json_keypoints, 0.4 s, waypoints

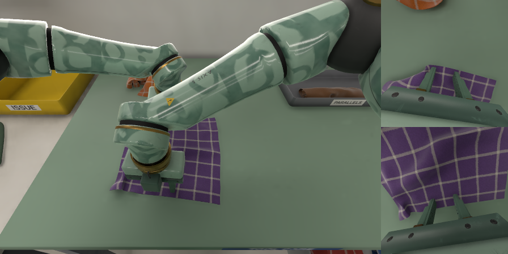R 363 68 874, 1 0 -100, -8 -100 0, 42. L 586 55 877, 22 0 -98, 1 -100 0, 42. Base. Head 0 48. Camera 183 0 1281, 67 0 -74, 0 -100 0
{"right": {"points": [361.6, 68.2, 993.7, 366.0, 98.9, 873.7, 360.8, 37.4, 873.7]}, "left": {"points": [560.0, 54.5, 994.0, 586.3, 23.5, 876.9, 585.8, 85.6, 876.9]}, "base": [0.0, 0.0, 0.000], "head": [0.001, 0.839]}

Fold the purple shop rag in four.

{"right": {"points": [362.0, 68.2, 990.2, 366.4, 98.9, 870.3, 361.2, 37.4, 870.2]}, "left": {"points": [560.0, 54.6, 990.9, 586.2, 23.5, 873.8, 585.9, 85.6, 873.7]}, "base": [0.2, 0.0, 0.000], "head": [0.001, 0.837]}
